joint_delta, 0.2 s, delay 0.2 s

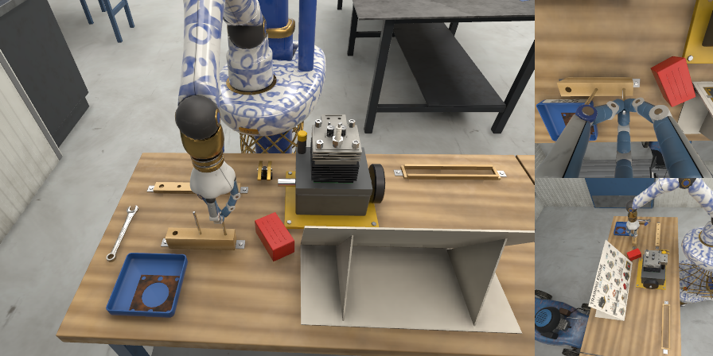R joints -7 41 4 88 -2 51 -62, 575 86 856, 0 2 -100, 31 95 1, 0, tips 0 -7 146, 7 3 146, -8 5 146. Torso joints 490. Base. Camera 1024 341 1450, -68 -22 -70, -26 96 -4

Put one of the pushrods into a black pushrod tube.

R502468503485501546500499t500512494i485492490m516491490 B500500500
